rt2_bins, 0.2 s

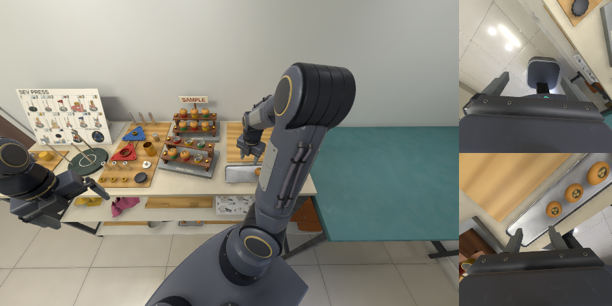R 309 -411 106, 0 0 -100, -97 -25 0, 54. L 420 148 250, 0 0 -100, 0 -100 0, 110. Base. Head -41 50. Camera 30 -51 687, 48 -42 -77, -66 -75 0

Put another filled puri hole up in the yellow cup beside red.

0 105 109 113 129 127 132 123 128 128 128 128 128 128 0 128 128 128 128 128
